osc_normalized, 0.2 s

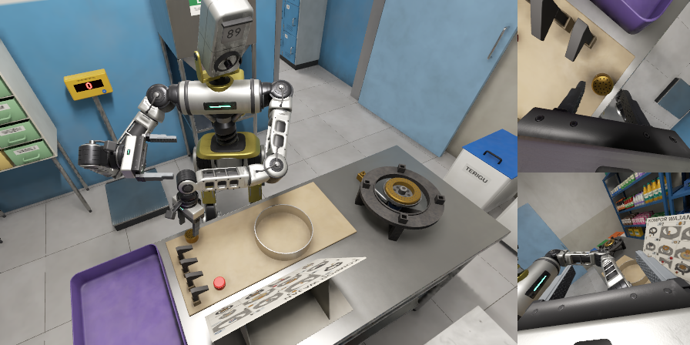R 410 -118 402, -6 99 -10, 96 3 -28, 110. L 426 -122 82, 13 -13 -98, -68 -73 1, 64. Base. Camera 1018 111 946, -70 2 -71, 4 100 -1

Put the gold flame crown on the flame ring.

[0.000, 0.000, 0.000, 0.000, 0.000, 0.000, -1.00, -0.002, 0.004, -0.082, 0.000, 0.000, 0.000, -0.17, 0.000, 0.000, 0.000]
